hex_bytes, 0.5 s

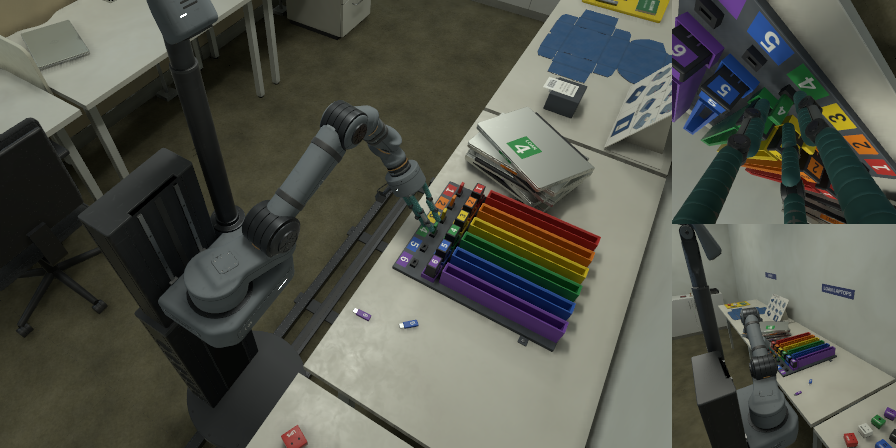R 284 1131 873, 51 80 -32, -67 60 44, 34. Base. Camera 1192, 0 79 61, 100 0 0

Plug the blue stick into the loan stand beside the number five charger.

A3062C6735C0812676BB8800800800
